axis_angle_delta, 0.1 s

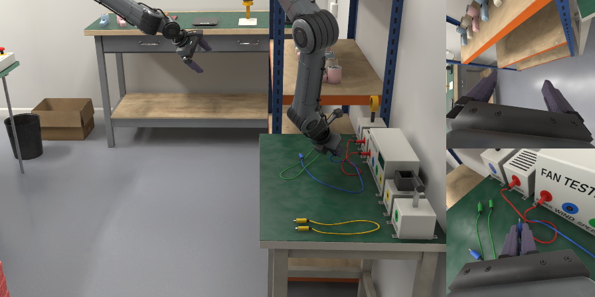R 309 -373 61, 72 11 -69, 15 -99 0, 11. L 212 269 257, 71 0 -71, -66 -35 -66, 94. Base. Camera -935 -1464 833, 53 74 -42, 81 -59 -2

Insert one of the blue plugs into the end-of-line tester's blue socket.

right position: -0.1 -1.4 0.0; rotation: -0.02 -0.02 -1.00 13.4; gripper: 0.0
left position: 0.0 0.0 0.0
base: 0.0 0.0 0.0
